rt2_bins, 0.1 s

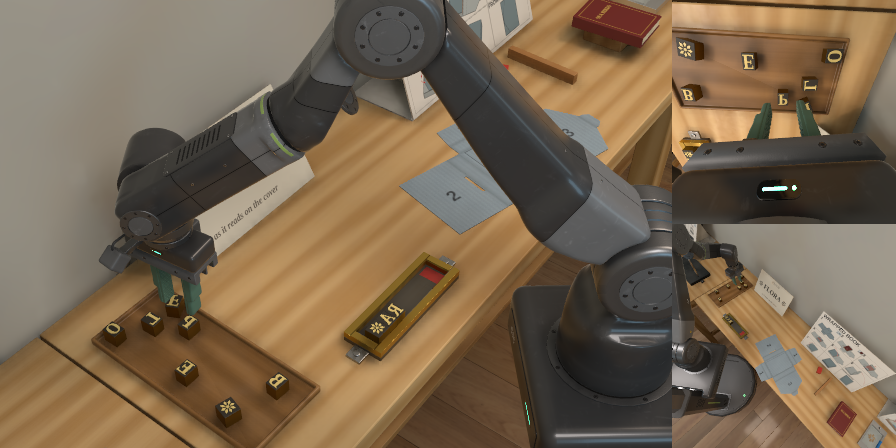R 620 -88 900, 0 0 -100, 85 -52 0, 34. Camera 412 769 1830, 0 -73 -68, -100 1 -1

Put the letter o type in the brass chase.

0 146 129 125 128 130 130 176
